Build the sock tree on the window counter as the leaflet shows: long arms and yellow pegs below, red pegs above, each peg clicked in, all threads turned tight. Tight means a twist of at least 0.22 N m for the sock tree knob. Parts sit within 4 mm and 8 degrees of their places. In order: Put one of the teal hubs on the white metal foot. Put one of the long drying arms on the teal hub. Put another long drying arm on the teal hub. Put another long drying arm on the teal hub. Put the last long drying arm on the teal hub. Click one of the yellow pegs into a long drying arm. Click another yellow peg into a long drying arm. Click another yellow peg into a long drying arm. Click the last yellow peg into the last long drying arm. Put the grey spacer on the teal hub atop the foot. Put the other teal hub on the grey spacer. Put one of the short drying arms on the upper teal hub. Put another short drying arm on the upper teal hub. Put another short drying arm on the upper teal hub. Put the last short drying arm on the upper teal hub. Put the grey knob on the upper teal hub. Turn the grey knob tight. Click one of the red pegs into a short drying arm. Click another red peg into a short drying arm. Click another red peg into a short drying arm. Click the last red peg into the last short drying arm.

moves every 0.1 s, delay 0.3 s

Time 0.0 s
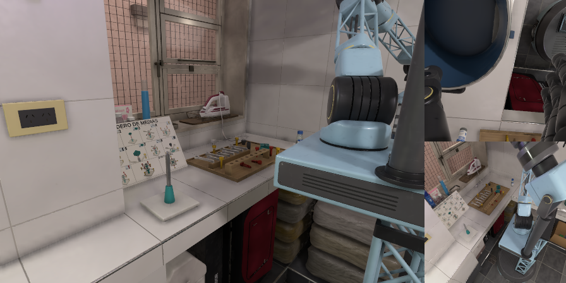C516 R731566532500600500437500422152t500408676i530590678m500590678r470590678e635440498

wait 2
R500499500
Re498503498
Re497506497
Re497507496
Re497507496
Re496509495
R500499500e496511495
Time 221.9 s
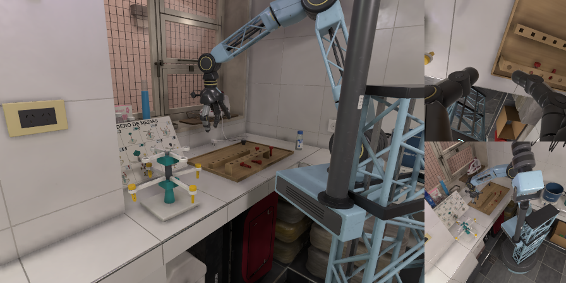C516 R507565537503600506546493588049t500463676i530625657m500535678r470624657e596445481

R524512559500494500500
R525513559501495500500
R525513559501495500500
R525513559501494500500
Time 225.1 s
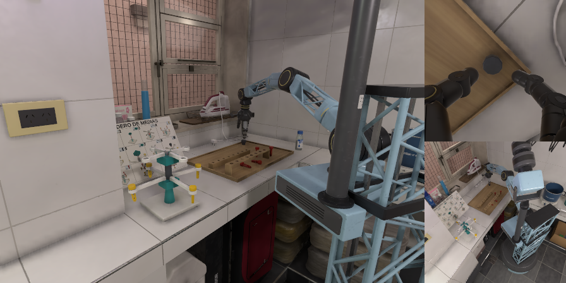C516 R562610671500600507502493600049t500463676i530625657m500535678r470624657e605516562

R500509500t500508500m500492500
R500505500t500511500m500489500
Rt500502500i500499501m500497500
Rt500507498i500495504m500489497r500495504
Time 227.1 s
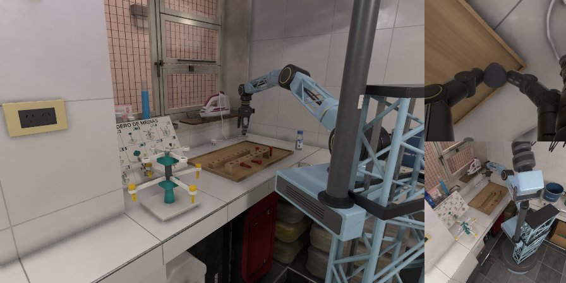C516 R563602671500600507502493600031t500472675i530599675m500526677r470599675e604512560

R498489494500497500500
R493487484500491499500e506481492
R487488473500484498500
R481487461499477498500
R477485452498472498500
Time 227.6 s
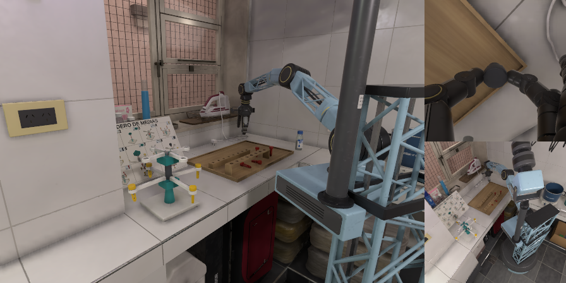C516 R562600670500600507500493600031t500472675i530599675m500526677r470599675e605510559

R475484447498469498500
R474484445498467498500
R473483443498467498500
R473483443498467498500e507471478
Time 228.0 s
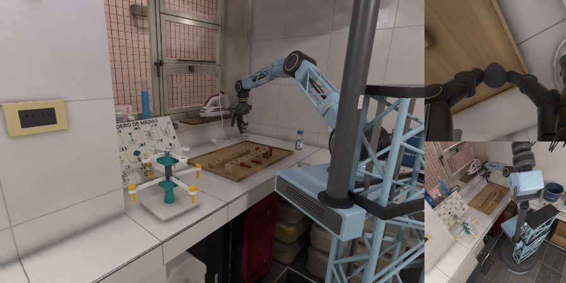C516 R555594654501600506468494595031t500472675i530599675m500526677r470599675e608496552

R473483443498467498500e507475479
R474484444498467498500
R472484444497466498500
R472484444497466498500
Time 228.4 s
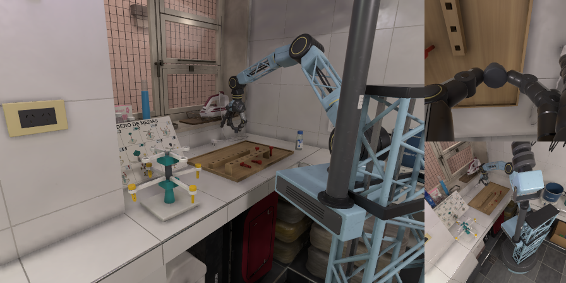C516 R543587630501600506427497568031t500472675i530599675m500526677r470599675e610480541

R473484444497467498500
R473485443498467498500
R472486443498467498500e501488487
R472486444497466498500
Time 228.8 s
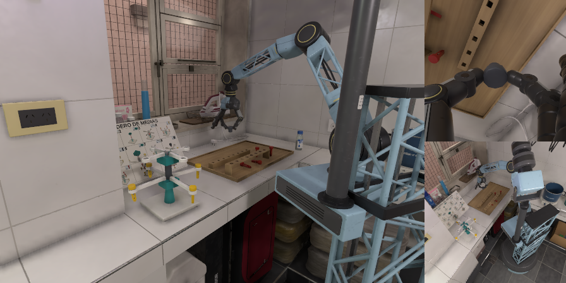C516 R532581606501600505403500524031t500472675i530599675m500526677r470599675e612471532

R473486444497466499500
R472487443497467499500
R472488442497467499500
R472489444497466499500
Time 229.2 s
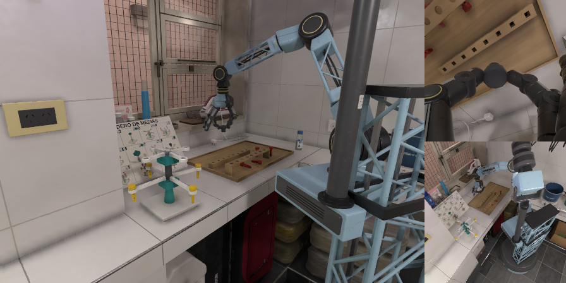C516 R520575582502600504403503474031t500472675i530599675m500526677r470599675e611465525

R472489443497466499500e492501499
R472489442497466499500e490503501
R472491443497466499500e487504502
R472491443497466499500e484506503
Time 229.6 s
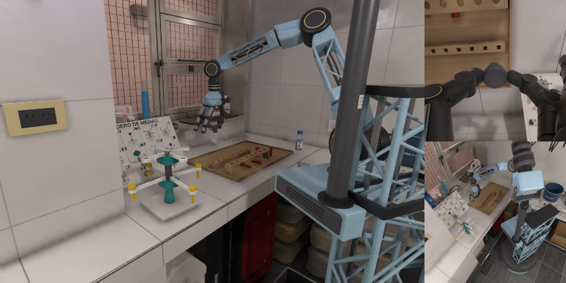C516 R508570557503600502428503431031t500472675i530599675m500526677r470599675e609462520

R472491442497466499500e481508504
R472492442497466500500e478509505
R472492443497467500500e475510505
R472493443497467500500e471513505
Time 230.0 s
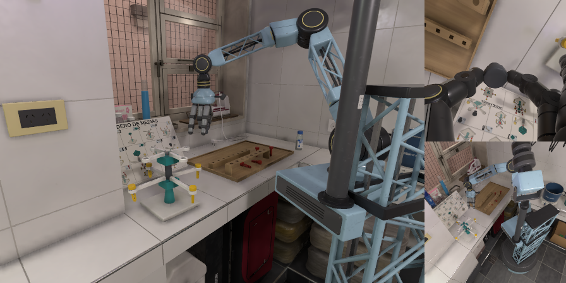C516 R496565532504600501472502404031t500472675i530599675m500526677r470599675e603463520

R472493442497466500500e468515503
R472493442498466500500e465516502
R472493442497466501500
R472494443497466501500
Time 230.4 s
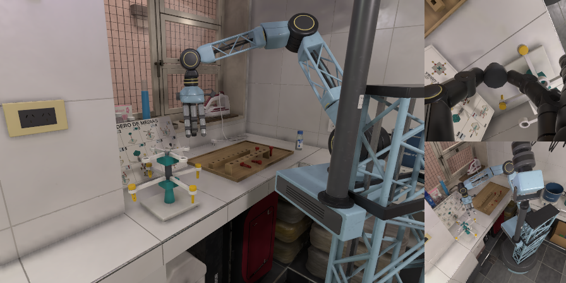C516 R484562507504600499522498403031t500472675i530599675m500526677r470599675e593467522

R474494445497468500500
R476494448498470501500
R480498456498475501500
R485502467498481501500
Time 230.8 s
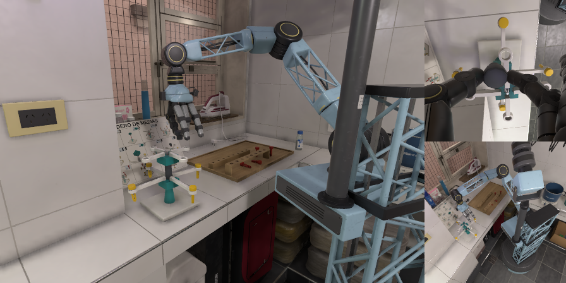C516 R472559483505600498568495427031t500472675i530599675m500526677r470599675e576474522

R491508481498489501500
R497512493
R501509499500499500500
hold
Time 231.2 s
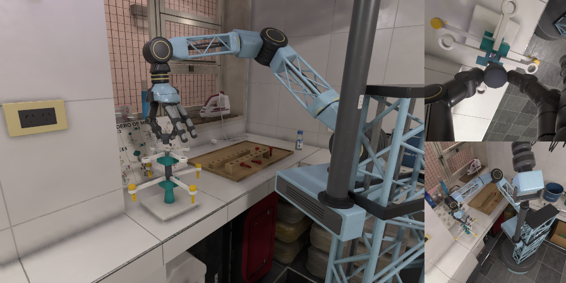C516 R463558463506600497590494457031t500472675i530599675m500526677r470599675e562481517

R500500500
hold
hold
hold
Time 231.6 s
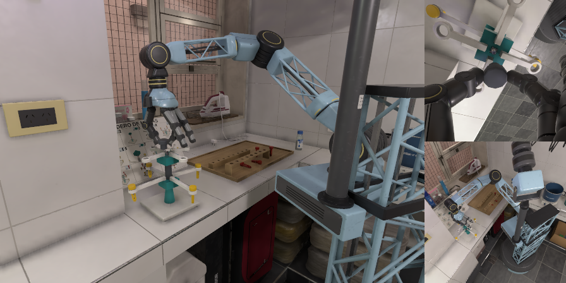C516 R462562462506600497592494461031t500472675i530599675m500526677r470599675e560482518

R502502505e503503506
R504504509
R505507513
R505508512499500501500
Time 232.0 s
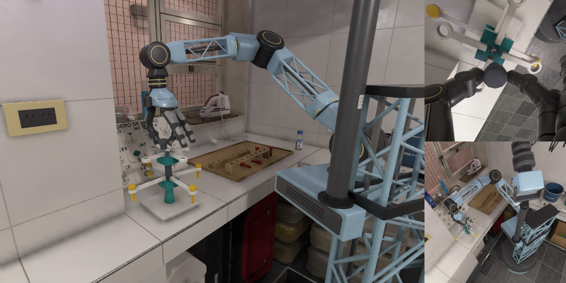C516 R462561462505600497592494461031t500472675i530599675m500526677r470599675e560482518

R504508509
R502506504500500500500
R500503500
hold
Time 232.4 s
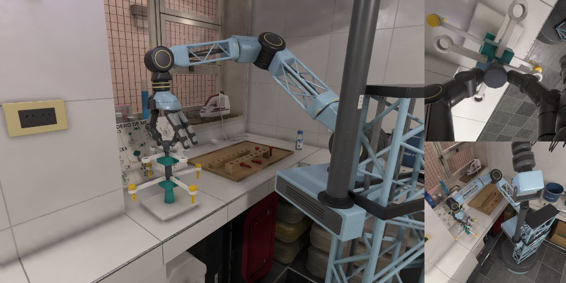C516 R464565467505600496592494461031t500472675i530599675m500526677r470599675e562484521

hold
hold
R500503500
R501506500500501500500
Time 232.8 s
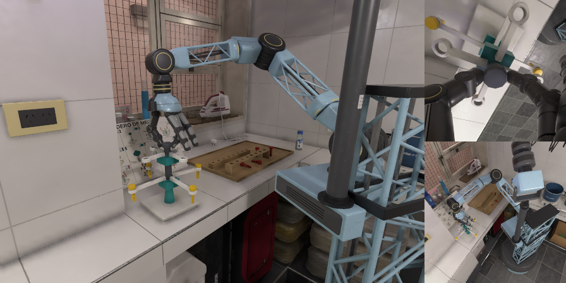C516 R465566467505600496592494461031t500472675i530599675m500526677r470599675e563484522

R501504500500508500500
R500501500500517500500
R501499500500530500500e507487492
R501499500500541500500
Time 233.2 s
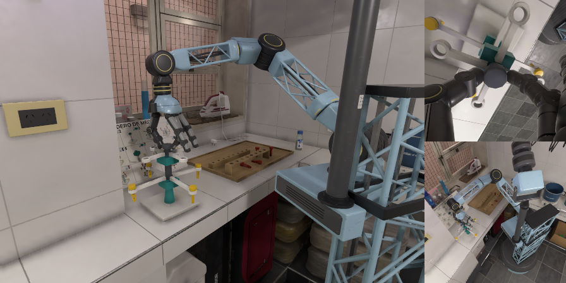C516 R465568467505600496591494459031t500472675i530599675m500526677r470599675e562484522

R501499500500546500500
R501499500500547500500
R501499500500548500500e512478480
R501499500500548501500
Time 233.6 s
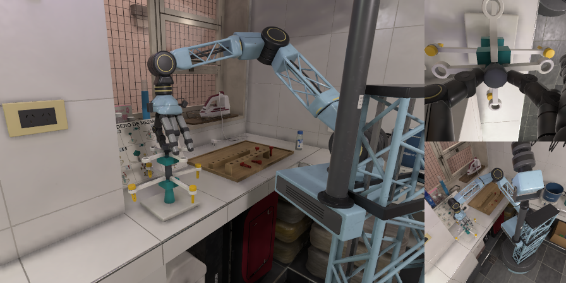C516 R465568467503600494561494421031t500472675i530599675m500526677r470599675e565479519

R501499500500547501500
R501499500500546500500
R500499500500546500500
R500499500500545500500e506483475
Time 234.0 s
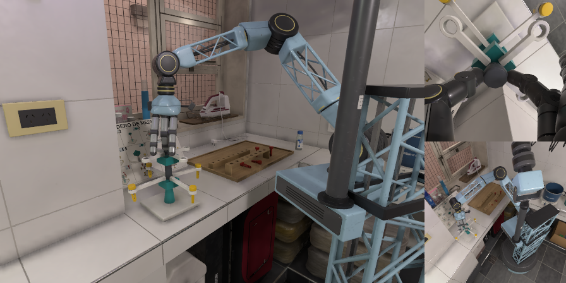C516 R465568467498600494494494400031t500472675i530599675m500526677r470599675e570469509

R500499500500545500500
R500499500500545500500
R500498500500545500500
R500498500500544501500
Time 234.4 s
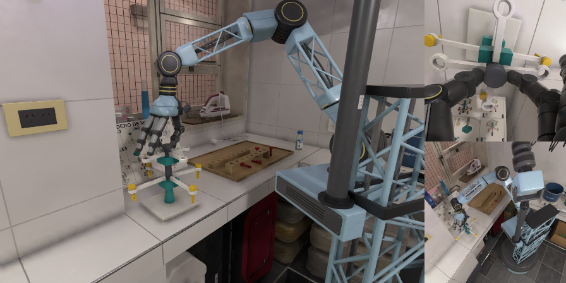C516 R465568467495600496432494427031t500472675i530599675m500526677r470599675e573461498

R500499500500544501500e501492479
R500498500501544500500
R500498501500543500500
R500498501500543500500
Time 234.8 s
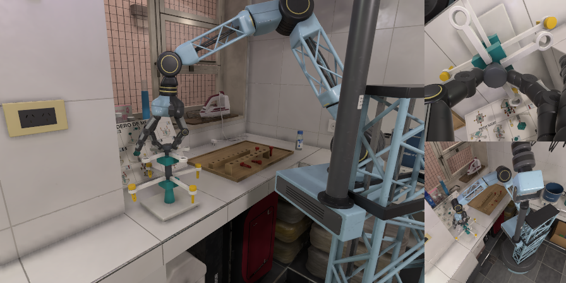C516 R465568467493600500401494485031t500472675i530599675m500526677r470599675e574455487

R500498501500544500500
R500498501500544500500
R500498501501543500500
R500498501501543500500
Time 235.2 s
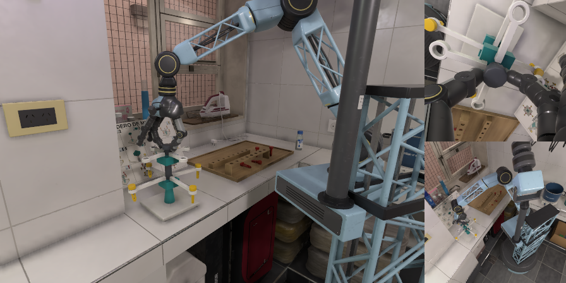C516 R464568467495600503413494548031t500472675i530599675m500526677r470599675e573453478

R500498501500544500500
R500498501500544500500e495500492
R500498501500544500500
R500498501500544500500
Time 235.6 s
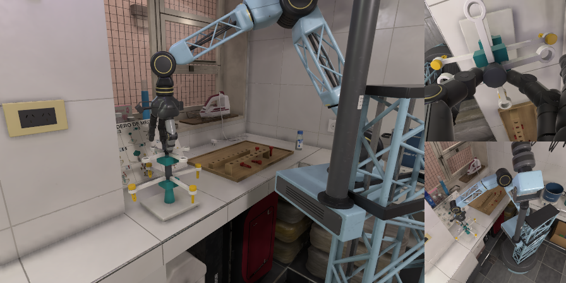C516 R464568467499600506460494591031t500471675i530599675m500525677r470599675e571452472

R500498501501545500500
R500498501501545500500
R500498501500546500500
R500498501500544500500
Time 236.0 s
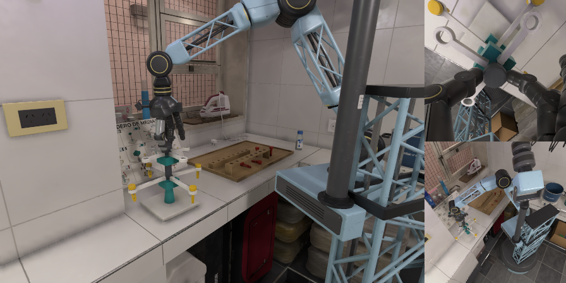C516 R464568467503600505525495597031t500471675i530599675m500525677r470599675e569452468

R500498501500534500500
R500498501500522500500t500513496m500481494
R501497501501511501500t500504499m500494499
R501496501501504502500t500499500m500501500
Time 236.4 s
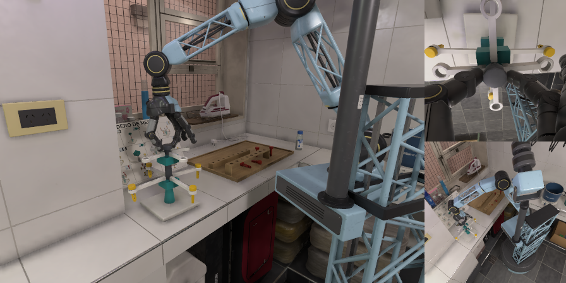C516 R464568467506600502579494561031t500471675i530599675m500525677r470599675e567453463

hold
Rt500499499
Rm500501499
Rt500498500m500503500
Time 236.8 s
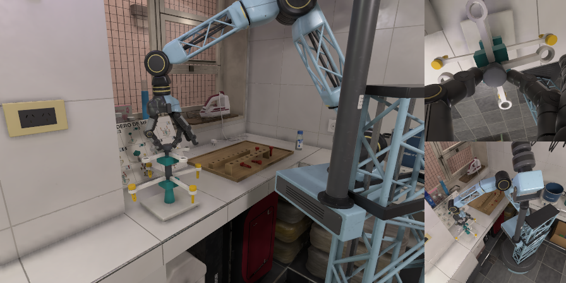C516 R464567467504600502588495548034t500469676i530599675m500527678r470599675e567452462

Rt500494500i500510494m500507500r500510494
Rt500494500i500514491r500514491
Rt500496500i500515491m500504500r500515490
R501500499500494500500t500499500i500514490r500514490
R501500499500486500500i500513490r500513490
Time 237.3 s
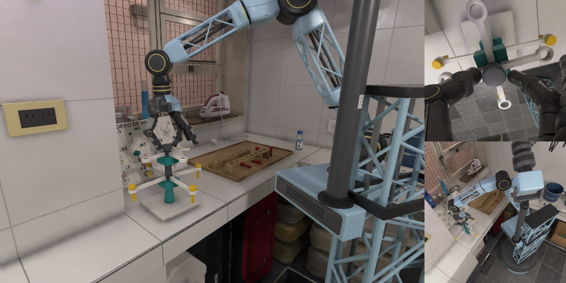C516 R464567467504600502587495548040t500467676i530600674m500530678r470600674e568452462

R500500500500474500500
R500500500500463500500i500506495r500506495
R500500500500457500500e504500511
R501499500500456500500
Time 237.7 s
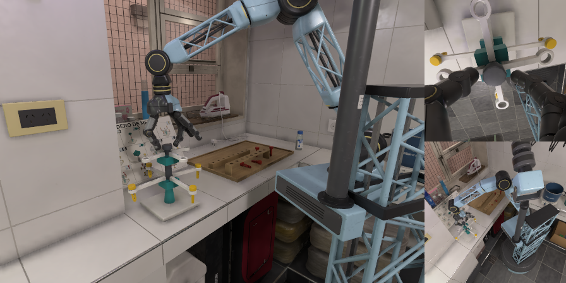C516 R465567467504600503582495557047t500463676i530619662m500534678r470619662e568452462

R501499501500456500500i500501499
R501499500500457500500
R500500500500457500500
R500500500500456500500
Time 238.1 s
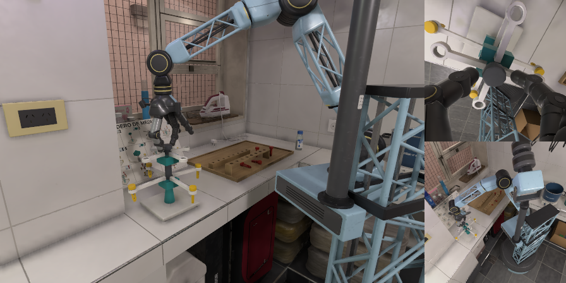C516 R464567467502600505536495593047t500463676i530624658m500534678r470625657e569452466

R501500500500456500500
R501500500500457500500e505501516
R501500501500457500500
R500500501500457500500
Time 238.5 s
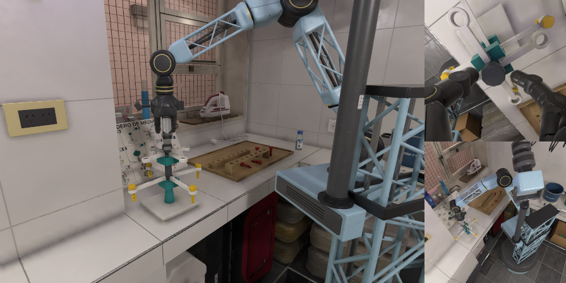C516 R464567467498600505471495595047t500463676i530623658m500534678r470625657e571452470

R500500500500456500500
R501499500500456500500
R501500501500457500500
R501500500499457499500
